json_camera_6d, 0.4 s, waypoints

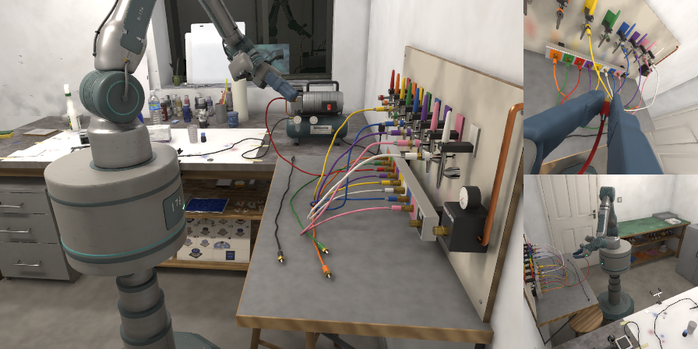R 88 -231 1134, 64 67 -38, -52 0 -86, 12. Base. Camera 1363, -4 -92 -38
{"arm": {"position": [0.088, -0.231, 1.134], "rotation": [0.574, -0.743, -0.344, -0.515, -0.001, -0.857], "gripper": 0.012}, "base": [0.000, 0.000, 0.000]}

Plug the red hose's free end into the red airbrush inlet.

{"arm": {"position": [0.148, -0.273, 1.233], "rotation": [0.557, -0.808, -0.195, -0.275, 0.042, -0.961], "gripper": 0.008}, "base": [0.000, 0.000, 0.000]}
